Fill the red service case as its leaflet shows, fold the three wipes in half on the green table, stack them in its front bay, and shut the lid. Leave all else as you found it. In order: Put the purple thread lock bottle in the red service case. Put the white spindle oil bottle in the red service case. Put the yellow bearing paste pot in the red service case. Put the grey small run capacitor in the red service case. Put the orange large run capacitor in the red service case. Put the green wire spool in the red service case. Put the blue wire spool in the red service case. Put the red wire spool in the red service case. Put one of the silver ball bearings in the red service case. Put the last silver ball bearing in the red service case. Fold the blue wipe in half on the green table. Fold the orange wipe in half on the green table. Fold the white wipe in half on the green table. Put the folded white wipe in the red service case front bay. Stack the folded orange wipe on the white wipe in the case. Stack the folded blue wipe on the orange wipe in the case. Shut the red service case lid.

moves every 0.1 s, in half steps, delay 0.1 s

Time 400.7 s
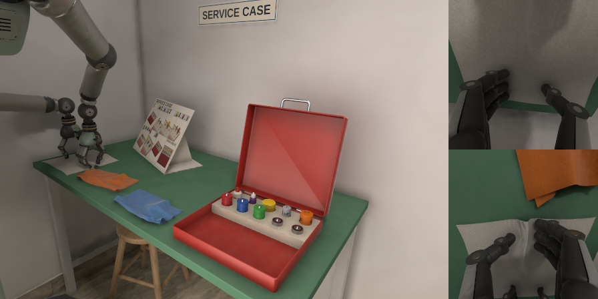C518 R355610545498600498439497421028t500479643i523527646m500525645r477524645e395495501 L322610573503600504439505421055t500541645i523470647m500469646r477470647e281534495

R505498502t500503500i500494500r500497500 L505502502t500499500i500505500m500505500r500505500
R505500502t500494502i500499500m500501501r500502501 L506502504t500499500i500504500m500505500r500504500
R504500500i500501501r500502501 Lt500497500i500501500m500500499r500501500
Lt500492499i500501499m500501499r500501499
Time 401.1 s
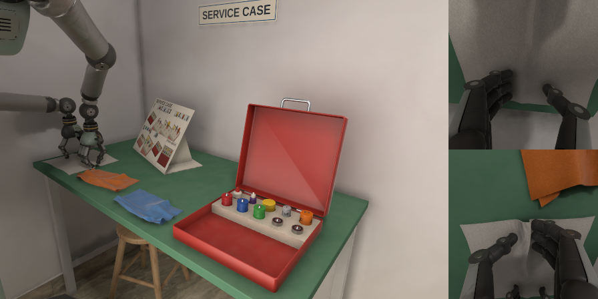C518 R356610546498600498439497421025t500479643i523523646m500522646r477522646e395494501 L323610574503600504439505421052t500544645i523475647m500474646r477475647e281534496

R502500499t500496501 L503500501t500499500i500501500m500499500r500501500
Rt500497501 Lt500495500i500503500m500502501r500503500
Rt500497501 Lt500492500i500505499m500504500r500505499
Rt500497501 Lt500488499i500506499m500506499r500506499
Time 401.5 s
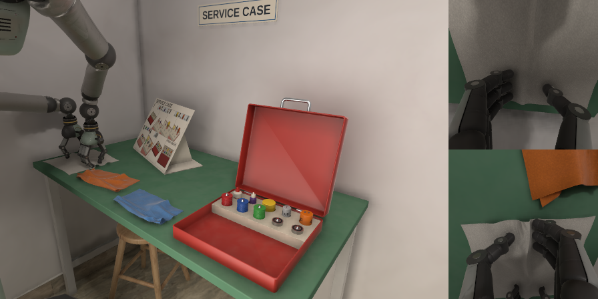C518 R356609546498600498439497421029t500476644i523524647m500523646r477523646e395494501 L323610575503600504439505421051t500543645i523476646m500474646r477476647e281534496

Lt500499500i500499500m500499500r500499500
Rt500496501 Lt500496500i500501500m500501500r500501500
Lt500499501i500496501m500498501r500496501
Lt500495501
Lt500491500
Rt500496501 Lt500488500
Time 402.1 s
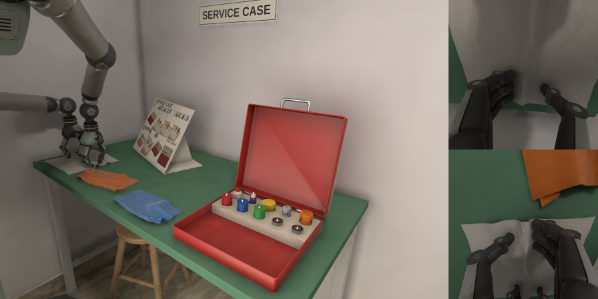C518 R356609546498600498439497421030t500475645i523524647m500523647r477523646e395494501 L323610575503600504439505421044t500539645i523477646m500476646r477477646e281534496

Lt500497500i500502500m500502500r500502500
Lt500494499i500505499m500505499r500505499
Rt500496502 Lt500496499i500502500m500502500r500502500
Lt500491498i500503499m500503499r500503499
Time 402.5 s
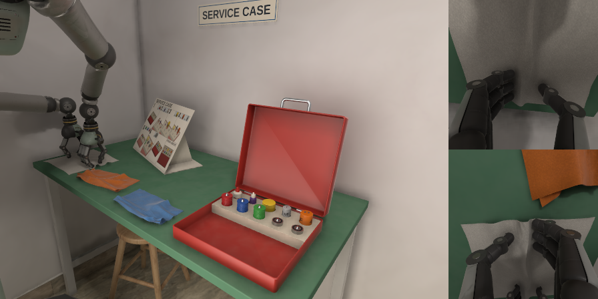C518 R356609546498600498439497421031t500475645i523524647m500523647r477523646e395494501 L323610574503600504439505421039t500535645i523479646m500479646r477479646e281534496

L504502500t500487497i500504499m500504499r500504499
R502504499t500501500i500498500m500499500r500499500 L505500502
Rt500505498i500496499m500497499r500497499 Lt500490498i500504499m500504499r500504499
R504504500t500508497i500494498m500495499r500495499 Lt500493499i500504499m500504499r500504499
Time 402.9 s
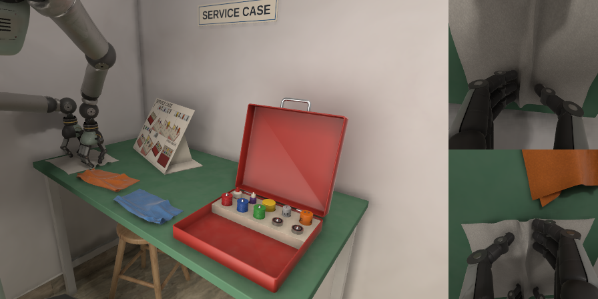C518 R356609546499600498439498421030t500476645i523524647m500523647r477523646e395494501 L324610575503600504439505421026t500526643i523482645m500482645r477482646e281534497

Rt500510497i500492498m500494499r500495499 L502498499i500504500m500504500r500504500
R504502500 L503498501t500503503i500496502m500497502r500496502
R505500502t500506499i500492499r500497500 L503498501t500501503r500495502
Rt500504499i500492499m500497499r500497499 Lt500502502i500499501m500499501r500499501
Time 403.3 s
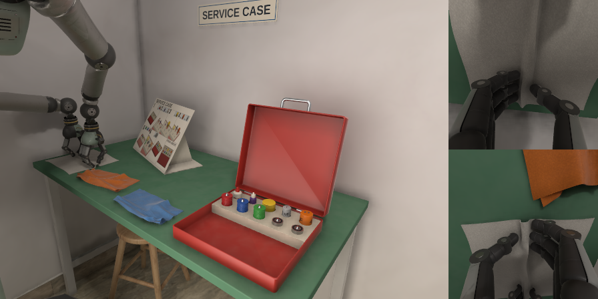C518 R357610547498600497439497421015t500485642i523521646m500517646r477518645e394494501 L324610575504600504439506421021t500522644i523484646m500484646r477483646e281533497

Rr500497500 Lt500496499i500504499m500503499r500504499
R501500497t500492503i500501501m500503501r500502501 Lt500499500i500499500m500499500r500499500
hold
Ri500503502 Lt500500501
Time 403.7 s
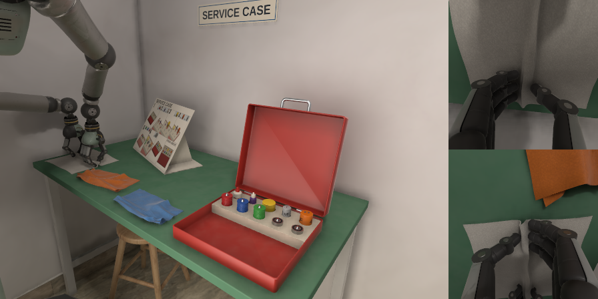C518 R357610547498600498439497421015t500484643i523518646m500517645r477516646e394494501 L324610576503600504439506421020t500521644i523483646m500483646r477483646e281533497

Rr500503501 Lm500498500
Rt500496502i500503502r500503501
Rt500496502
Rt500498501i500501501m500500501r500500501 Lt500499500i500501500m500501500r500501500
Rt500501500i500499500r500499500 Lt500498500
R500502496t500505498i500497499m500497499r500497499 L498500496t500495498i500503499m500503499r500503499
Rt500509497i500495498m500495498r500495498 Lt500491497i500505499m500504499r500505499
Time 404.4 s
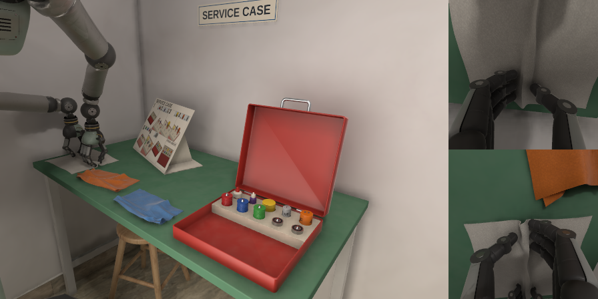C518 R357609547498600498439497421020t500481644i523517647m500519647r477519647e395494501 L324610575503600504439505421021t500521645i523482647m500481646r477482647e281533497

R500502496t500510496i500494498m500495498r500494498 L498500496t500490496i500505498m500505498r500505498
Rt500507498 L498500494i500504499m500504499r500504499
R501500497m500497500 Lt500495498i500503499m500503499r500503499
Ri500496500r500498500 Lt500497500m500502500
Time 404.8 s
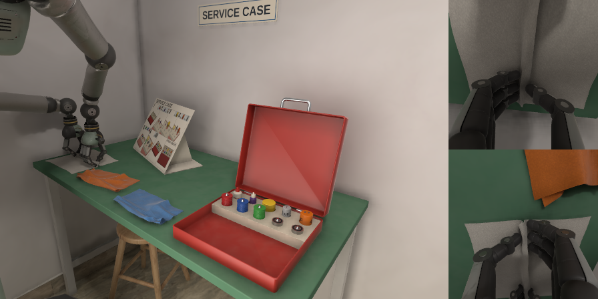C518 R357610547498600498439497421007t500490641i523514645m500514645r477514645e395494501 L323610575503600504439506421008t500512641i523486645m500486645r477486645e281534496

Rt500502500m500498500r500498500 Li500502500m500502500r500502500
Rt500502500i500496500m500498500r500498500 Lt500498500i500502500r500502500
R501500497 L501498497t500498500i500502500m500502500r500502500
Rt500500501 Li500502500
Rt500498502i500498500m500500501r500500501 Lt500500501
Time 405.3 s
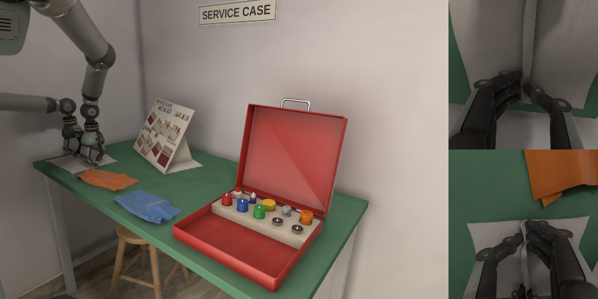C518 R357610547498600498439497421002t500492641i523512646m500512645r477511645e394494501 L323610575503600504439506421002t500508641i523489645m500489645r477489645e281534496

Lt500501501
Rt500501500i500496500m500498500r500498501 Lt500500501m500501500r500501500
Rt500503499r500498500 L501496497t500499500i500501500
R502498499i500495499m500498499r500498499 Lm500501500
Rt500503499m500498499r500498499 Lt500498499i500502500m500502500r500501500
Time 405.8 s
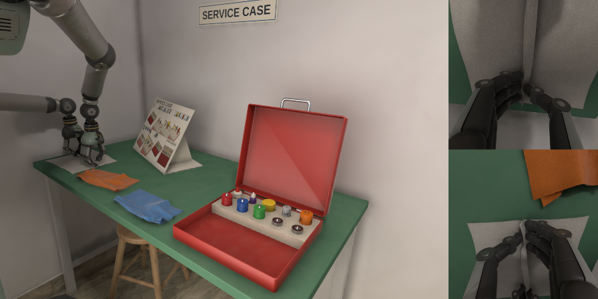C518 R356610546498600497439497421002t500492643i523511646m500511646r477510646e395494501 L323610575503600504439506421001t500508642i523490645m500490645r477490645e281534496

Rt500503499i500496499
R500498496 Lt500498500r500501500
Rr500499500
Rm500497500 Lr500501500
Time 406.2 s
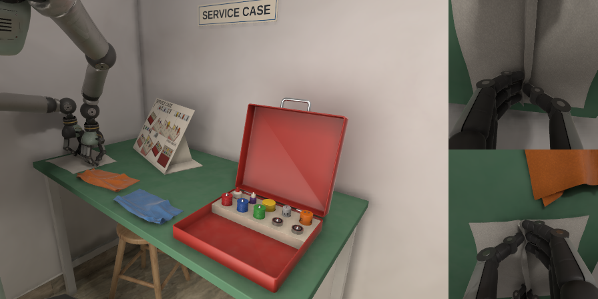C518 R357610547498600498439497421000t500493642i523507645m500511645r477509645e395494501 L323610575503600504439506421000t500508642i523492645m500490645r477491645e281534496

Rr500499500 Lt500498499i500501500m500502500
Rt500503499r500499500 Lr500502500
Lm500503499
Ri500499500m500497499r500499500 Lt500498499i500501500m500503499
hold
Rm500496499r500499500 Lt500497499i500501500
Rt500504499
R498498496
Ri500499500r500499500 Li500501500
hold
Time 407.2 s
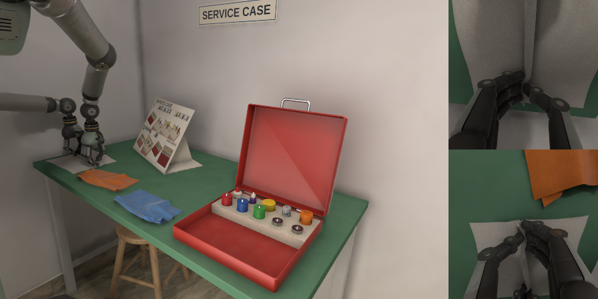C518 R356610547498600498439497421000t500493643i523505645m500511646r477507645e395494501 L323610575503600504439506421000t500507642i523493645m500490646r477493645e281534496

Rr500499500 Lm500504499
Ri500499500m500495499r500499500
R501498497 L499496498r500501500
R501496497r500499500 L500494500
R502492499t500505498i500499500 L502492499
R504488498m500495498 L504488498
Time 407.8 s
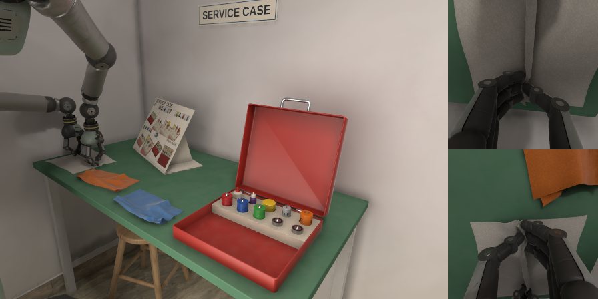C518 R356609547498600498439497421000t500493643i523504645m500511647r477506645e395494501 L323609575503600504439506421000t500507642i523493645m500490646r477494645e281534496

R504486500r500499500 L504486498i500501500
R505484502 L503484501
R506478504 L506478504
R509472507t500505498m500494498 L509472507
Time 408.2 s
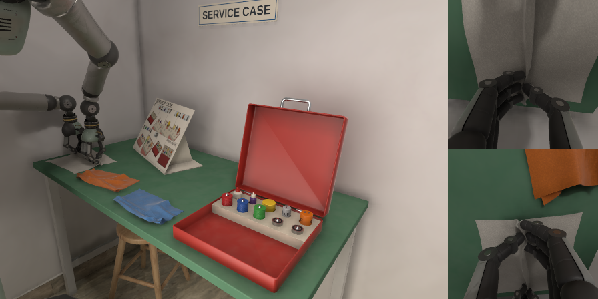C518 R357606547498600498439497421000t500493643i523504645m500511647r477506645e397493501 L324607575503600504439506421000t500507642i523494645m500490646r477494645e282534495

R511468510i500499500 L511468510
R514466511 L512466512499500503500
R515464513 L514464511
R515464513r500499500 L514464511
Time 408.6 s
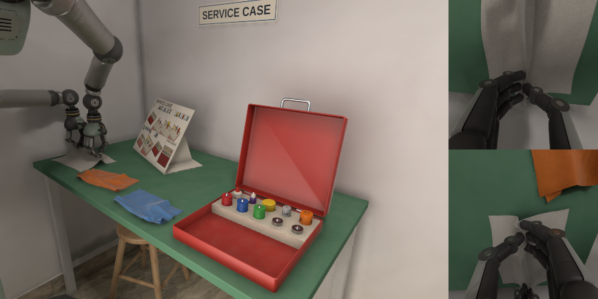C518 R360599550498600498439497421000t500493643i523503645m500511647r477505645e400489503 L326600578503600504439505421000t500507642i523494645m500490646r477494645e286533497

R515464513500502500500 L512464512
R515464513 L513462514498502501500
R516464513r500499499 L515462513
R515464513t500506498 L514464511
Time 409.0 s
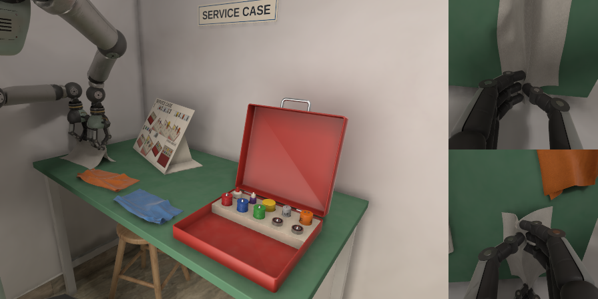C518 R363591554498600498438497422000t500493643i523503645m500511647r477505645e404484505 L329591582502600503438504422000t500507642i523494645m500490646r477494645e293532500

R515464513 L514464511
R514464511 L512464512
R515464513i500499500m500493498 L513464514498500501500
R515464513 L513462514
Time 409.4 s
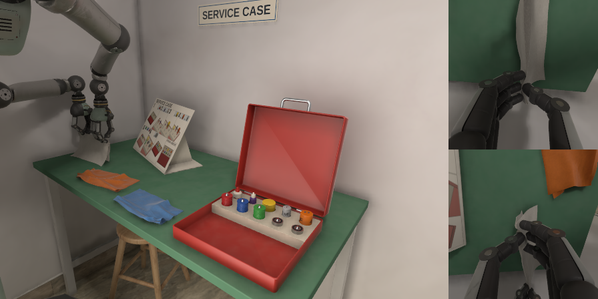C518 R366583558498600498438497421000t500494644i523503645m500511647r477505645e407479506 L332584585502600502438503422000t500507642i523494645m500490646r477494645e297530503

R515464513r500499500 L512464512
R516466511 L513466510501500502500
R513470510 L511468510
R509476507 L508474508
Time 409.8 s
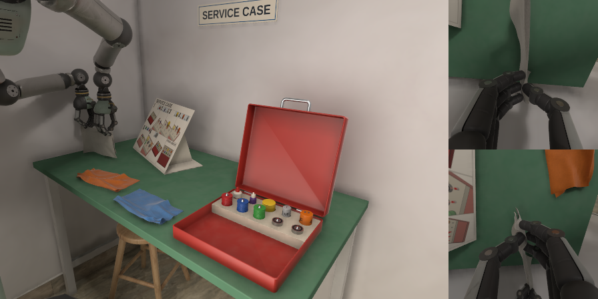C518 R369577561498600498438497422000t500494644i523502645m500511647r477505645e408476507 L335577588502600502438503422000t500507643i523494645m500490646r477494645e301528505

R505486502 L503484503498500501500
R502492499
L501498497
R501498497502502499500
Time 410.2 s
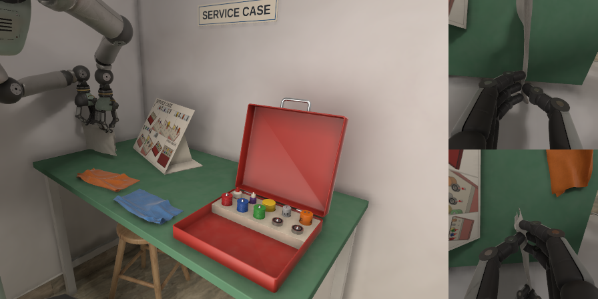C518 R370574562498600498438497421000t500494644i523502645m500511647r477505645e409474508 L335575589501600501438502422000t500507643i523494645m500490646r477494645e303527507

hold
hold
hold
hold
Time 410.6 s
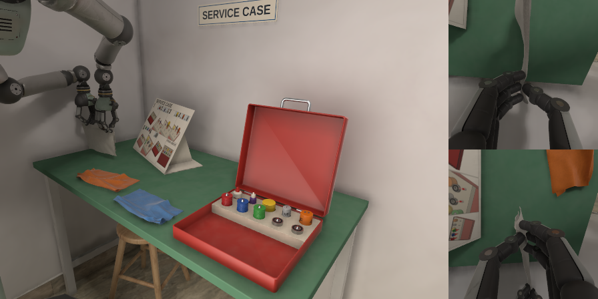C518 R370574562499600499437498422000t500494644i523502645m500511647r477504645e409474508 L335575589501600501438502422000t500507643i523494645m500490646r477494645e302527507

hold
hold
hold
hold
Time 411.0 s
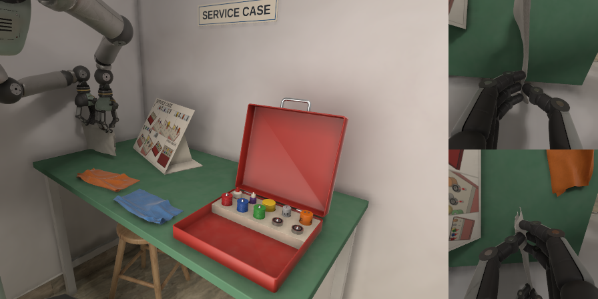C518 R370574562499600499437498422000t500494644i523502645m500511647r477504645e409474508 L335575589501600501438502422000t500507643i523494645m500490646r477494645e302527507

hold
hold
hold
hold
hold
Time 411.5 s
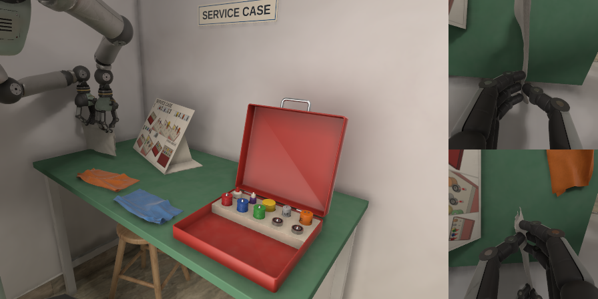C518 R370574562499600499437498422000t500494644i523502645m500511647r477504645e409474508 L335575589501600501438502422000t500507643i523494645m500490646r477494645e302527507

hold
hold
hold
hold
hold
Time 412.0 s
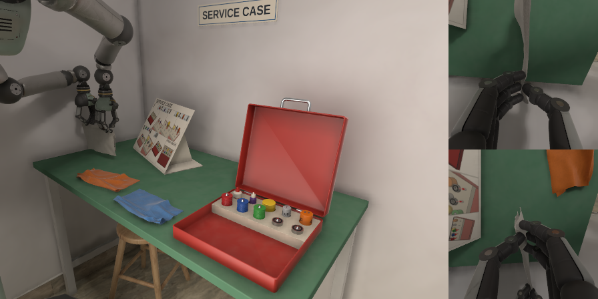C518 R370574562499600499437498422000t500494644i523502645m500511647r477504645e409474508 L335575589501600501438502422000t500507643i523494645m500490646r477494645e302527507

hold
R498502494 L498502494
R495506489 L494506492
R490514482 L489512485
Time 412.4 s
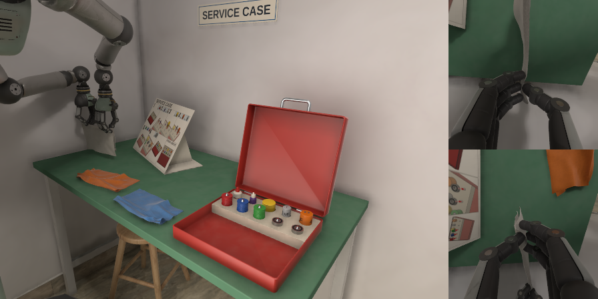C518 R369575561499600499437498422000t500494644i523502645m500511647r477504645e409474507 L335576588501600501438502422000t500507643i523494645m500490646r477494645e302527507

R489518479 L488518481
R485520476 L486520478
R485518476 L485518476
R484516474 L483516475
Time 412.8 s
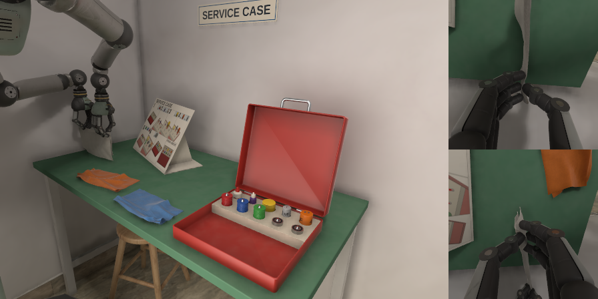C518 R366580557499600499437498422000t500494644i523502645m500511647r477504645e409477506 L332580584501600501438502422000t500507643i523494645m500490646r477494645e299530502

R484514474 L483514475
R483514475 L483514475
R483514475t500506497 L483514475
R482514473e494504501 L482514473
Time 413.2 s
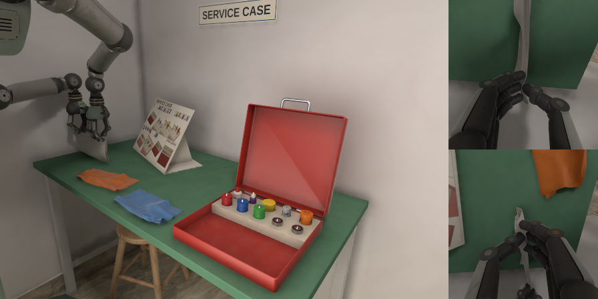C518 R362583553499600499437498422000t500494644i523502645m500511647r477504645e409480506 L328583580501600501438502422000t500507643i523494645m500490646r477494645e298532498

R482512473e497508497 L483512475
R482510473e497510497 L482512473
R484512472 L482510473
R483512475 L483512475
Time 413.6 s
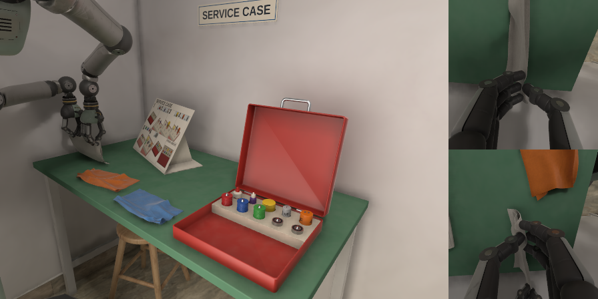C518 R358586547499600499437498422000t500494644i523502645m500511647r477504645e408482505 L323587574501600501438502422000t500507643i523494645m500490646r477494645e295534491

R483516475 L483514475
R483518477 L483518477
R486520478 L484522479
R487520480 L487520480
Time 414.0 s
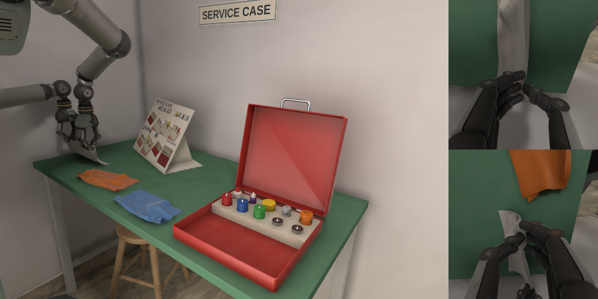C518 R355590543499600499437498422000t500494644i523502645m500511647r477504645e407484504 L320591570501600501438502422000t500507643i523494645m500490646r477494645e292535487

R486522478 L487522480
R486524478 L487522480
R487524480 L486522478
R487522480 L485522480
